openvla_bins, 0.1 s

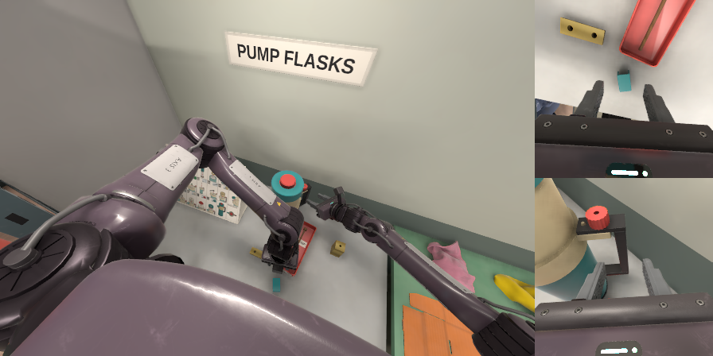R 206 92 772, -40 -22 89, 88 -37 30, 50. L 41 312 643, 0 63 77, 97 17 -15, 54. Camera 847, 0 -63 -77

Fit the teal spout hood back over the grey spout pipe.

128 128 128 128 128 128 117 128 143 135 128 122 121 126
